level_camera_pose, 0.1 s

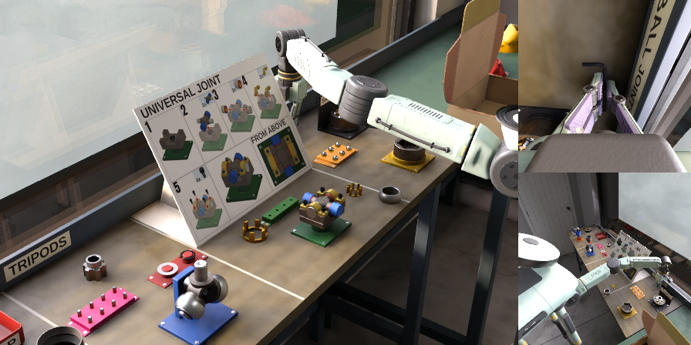R 83 859 1798, 0 100 0, -85 0 52, 6. Base. Camera 876, 0 49 87, 100 0 0
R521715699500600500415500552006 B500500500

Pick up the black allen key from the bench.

R520713699500600500415499552007
